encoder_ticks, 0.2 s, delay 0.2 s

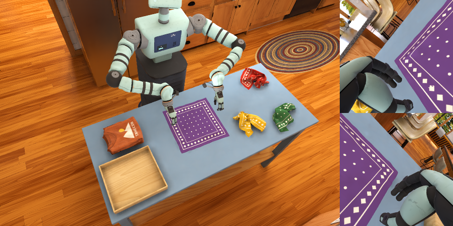R joints 78 57 -83 110 67 -80 110, 525 -160 930, 0 0 -100, 100 -7 0, 34, tips 12 16 104, 18 62 105, 3 63 105. L joints 69 54 -71 105 65 -79 93, 544 150 929, 1 1 -100, -100 7 0, 34, tips 13 -16 104, 18 -63 105, 3 -63 105. Torso joints 277. Base. Camera 1184 -519 2098, -50 26 -82, 42 91 3
2938,2697,1100,3297,2806,1132,3300,34,12,16,104,18,62,105,3,63,105,2834,2660,1245,3238,2790,1146,3105,34,13,-16,104,18,-63,105,3,-63,105,277,0,0,2048

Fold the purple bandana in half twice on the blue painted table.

2933,2687,1099,3283,2799,1138,3296,34,12,16,104,18,63,105,3,63,105,2831,2650,1243,3226,2783,1151,3102,34,13,-16,104,18,-62,105,3,-63,105,277,0,0,2048
